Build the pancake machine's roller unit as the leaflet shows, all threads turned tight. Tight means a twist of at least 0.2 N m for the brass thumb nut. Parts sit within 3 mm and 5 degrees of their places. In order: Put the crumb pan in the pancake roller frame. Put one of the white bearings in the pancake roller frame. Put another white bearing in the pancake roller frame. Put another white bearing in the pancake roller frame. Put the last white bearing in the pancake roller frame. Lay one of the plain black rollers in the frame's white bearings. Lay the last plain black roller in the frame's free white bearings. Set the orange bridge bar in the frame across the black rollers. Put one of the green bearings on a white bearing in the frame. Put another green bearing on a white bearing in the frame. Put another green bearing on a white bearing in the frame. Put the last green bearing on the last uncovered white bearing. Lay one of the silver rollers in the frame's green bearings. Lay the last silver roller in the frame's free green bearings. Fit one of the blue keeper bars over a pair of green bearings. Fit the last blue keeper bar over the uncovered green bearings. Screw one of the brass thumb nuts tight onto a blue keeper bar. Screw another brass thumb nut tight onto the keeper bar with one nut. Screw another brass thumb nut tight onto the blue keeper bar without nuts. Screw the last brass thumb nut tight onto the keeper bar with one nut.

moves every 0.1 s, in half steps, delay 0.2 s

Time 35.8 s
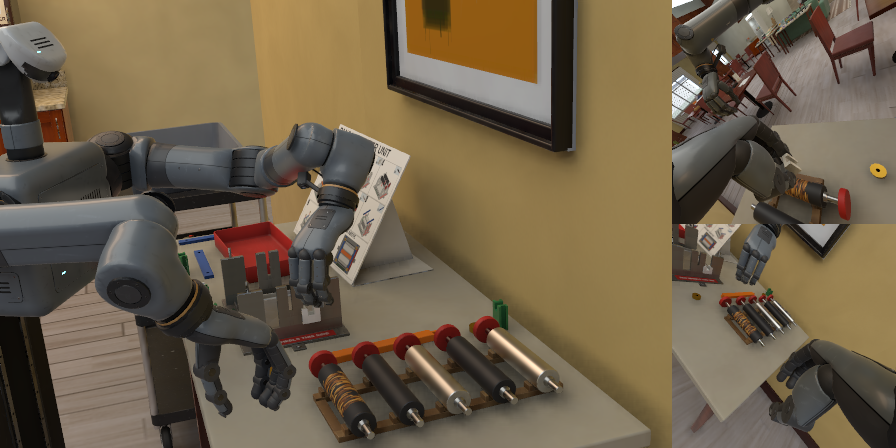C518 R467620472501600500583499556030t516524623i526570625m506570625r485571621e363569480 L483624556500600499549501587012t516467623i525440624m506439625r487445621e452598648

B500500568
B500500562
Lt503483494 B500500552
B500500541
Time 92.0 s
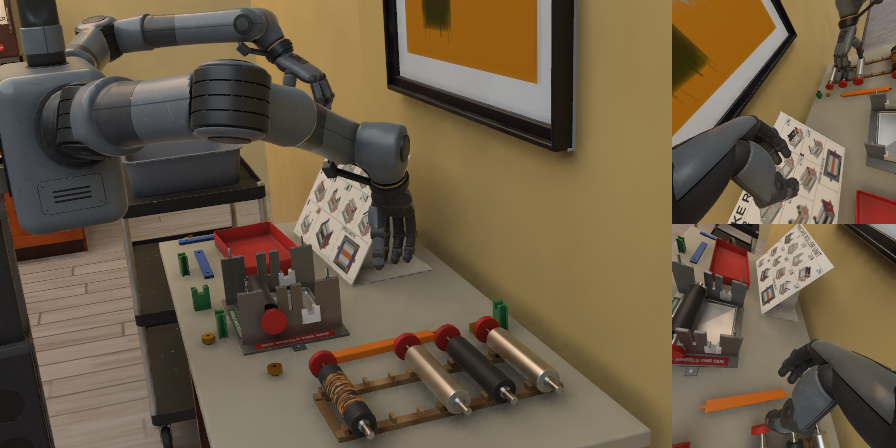C518 R513624585489598485536518591050t517513624i527580625m506580625r484580621e463540501 L477582705500600499408501540029t517476623i526430624m506430625r485430621e367535720

R575500418514566475500
R576502415517562473500
R575510418519556470500
R559548433516544475500
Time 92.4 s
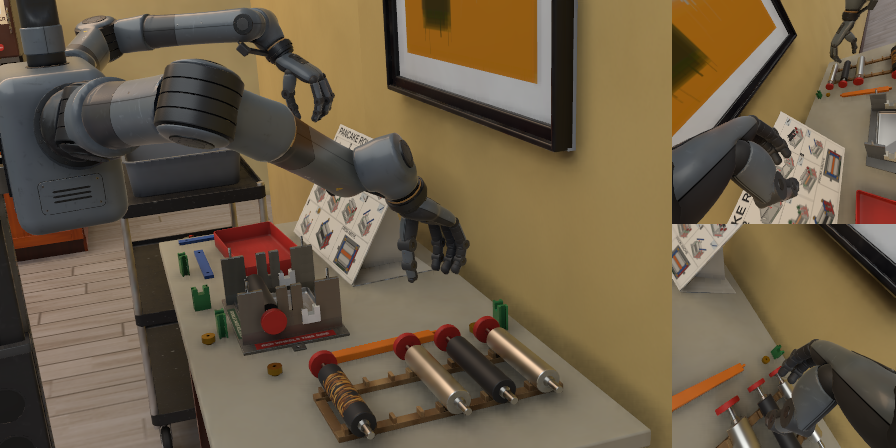C518 R529624569499600497578503562050t517513624i527580625m506580625r484580621e455539493 L477582705500600499408501540029t517476623i526430624m506430625r485430621e367535720

R540586452513530479500
R522602476508516488500
R506600491
R500572500
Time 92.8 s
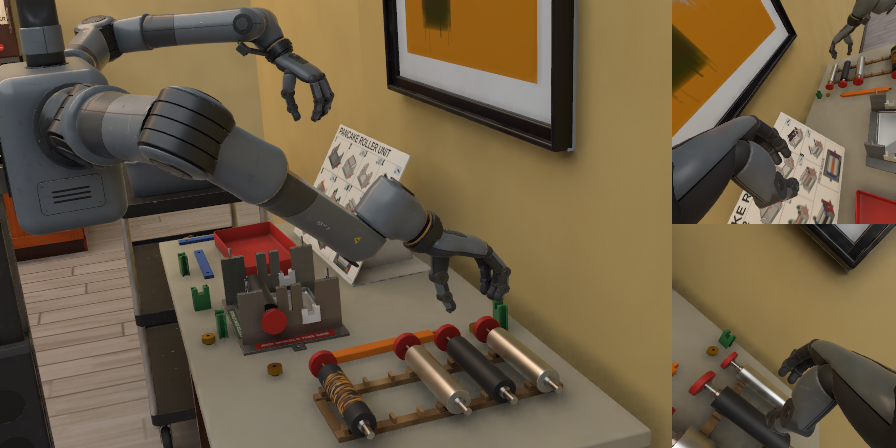C518 R543633554518598506593481532050t517513624i527580625m506580625r484580621e453549489 L477581704500600499408501540029t517476623i526430624m506430625r485430621e367535720

R498542500
R500518500
hold
hold
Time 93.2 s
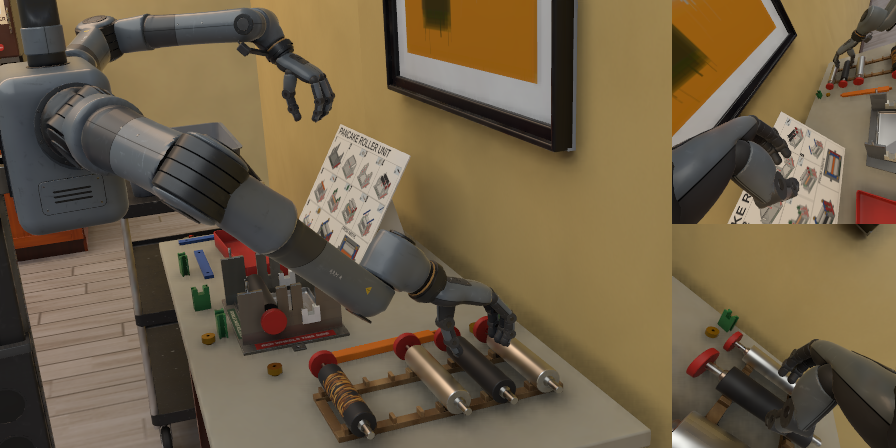C518 R544649553519598507593479529050t517513624i527580625m506580625r484580621e454561491 L477582704500600499408500540029t517476623i526430624m506430625r485430621e366535720

hold
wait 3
R500498502
hold
hold
